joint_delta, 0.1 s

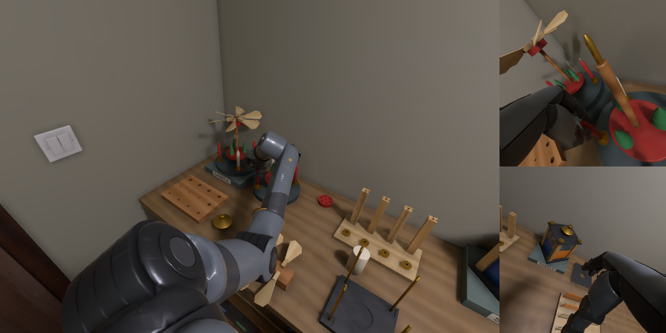R joints 64 93 -49 109 -98 67 -142, 549 -256 1149, 0 0 -100, 100 0 0, 96, tips 17 -13 122, 29 106 123, 6 107 125, -18 107 121. L joints 36 14 43 68 -40 -75 48, 547 632 927, 3 5 -100, -12 -99 -5, 2, tips 16 -32 123, 24 -57 126, 6 -44 65, -13 -42 58. Torso joints 701. Base. Head 54 36. Camera 102 71 1471, 48 65 -59, 81 -59 0

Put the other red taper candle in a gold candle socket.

Rt500500500 L501500500501500499499502t500502500i500498500m500500500r500500500 B500500500 E500500
